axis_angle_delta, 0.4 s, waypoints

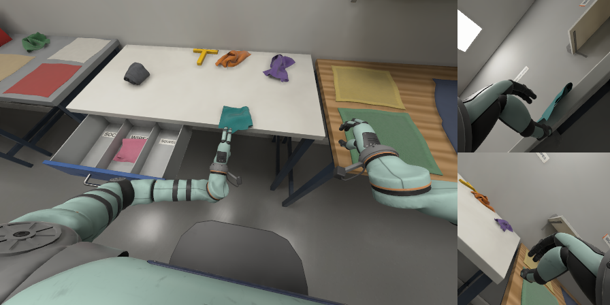R 480 -265 928, 58 0 -82, 82 1 58, 25, tips 12 21 104, 18 58 105, 3 58 105. L 494 87 823, 94 0 -33, -33 0 -94, 57, tips 12 -5 104, 18 -74 105, 3 -74 105. Base. Head 10 50. Camera 156 12 1306, 49 11 -87, 17 -98 -3

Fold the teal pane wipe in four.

right position: 0.0 0.0 0.0; gripper: 2.5; thumb: 0.0 0.0 0.0; index: 0.0 0.0 0.0; middle: 0.0 -0.1 0.0
left position: 1.5 0.0 -0.9; rotation: -0.04 -1.00 -0.02 4.4; gripper: 5.7; thumb: 0.0 0.0 0.0; index: 0.0 0.1 0.0; middle: 0.0 0.0 0.0
